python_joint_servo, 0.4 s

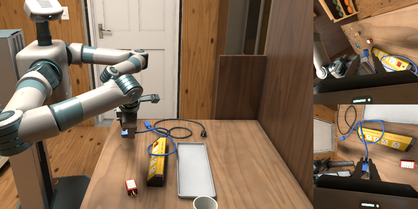R joints 117 91 -105 116 -59 86 32, 418 -433 146, 3 50 -86, -9 -86 -50, 20. L joints 85 -6 -90 117 -147 50 -48, 383 -369 167, 16 -88 -44, 27 47 -84, 43. Torso joints 591. Camera 391 -1361 666, 12 91 -40, 99 -13 -1
right.servo_j([2.038, 1.593, -1.837, 2.018, -1.034, 1.496, 0.556])
right.gripper.move(0.020)
left.servo_j([1.485, -0.102, -1.574, 2.039, -2.569, 0.879, -0.842])
left.gripper.move(0.043)
torso.move(0.591)

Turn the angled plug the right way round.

right.servo_j([2.034, 1.594, -1.841, 2.020, -1.039, 1.490, 0.554])
right.gripper.move(0.000)
left.servo_j([1.463, -0.159, -1.604, 1.952, -2.601, 0.852, -0.857])
torso.move(0.594)
